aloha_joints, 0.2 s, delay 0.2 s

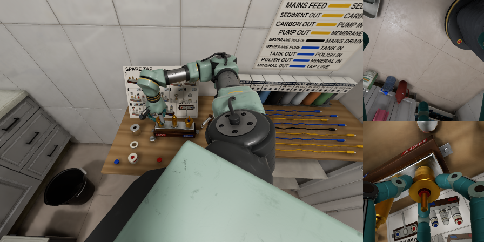R joints 64 69 -76 113 -138 105 -140, 406 -390 108, -1 -6 -100, 87 -49 2, 36, tips 0 -24 146, 23 13 146, -23 14 146. L joints 114 77 -91 123 -122 134 -91, 344 385 338, 0 0 -100, 0 -100 0, 142, tips 0 82 147, 71 -41 147, -71 -41 147. Torso joints 401. Base. Head -57 50. Camera 66 -65 651, 34 -54 -77, -84 -54 0
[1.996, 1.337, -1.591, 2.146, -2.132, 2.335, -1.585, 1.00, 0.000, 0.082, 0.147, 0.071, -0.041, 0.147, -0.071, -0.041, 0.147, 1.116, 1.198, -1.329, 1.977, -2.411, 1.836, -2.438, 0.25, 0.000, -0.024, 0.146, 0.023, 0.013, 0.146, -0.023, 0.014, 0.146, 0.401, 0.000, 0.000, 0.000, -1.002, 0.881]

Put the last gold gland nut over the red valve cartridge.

[1.999, 1.336, -1.591, 2.144, -2.133, 2.339, -1.588, 1.00, 0.000, 0.082, 0.147, 0.071, -0.041, 0.147, -0.071, -0.041, 0.147, 0.979, 1.162, -1.131, 1.908, -2.434, 1.954, -1.520, 0.15, -0.001, -0.014, 0.142, 0.006, 0.006, 0.139, -0.006, 0.005, 0.138, 0.400, 0.000, 0.000, 0.001, -1.002, 0.881]
